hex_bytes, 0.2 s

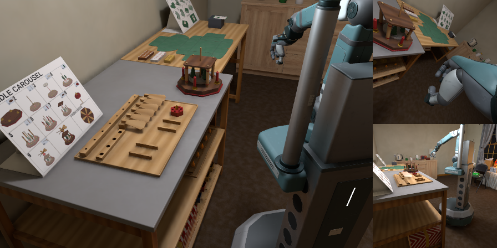R 394 519 1259, 0 100 0, -14 0 99, 17, tips 17 24 106, 17 69 107, 6 43 75. Base. Camera 1486, 0 56 83, 100 1 0

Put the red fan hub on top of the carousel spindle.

8048D4800800800800D00800800800800800800800800800800800800
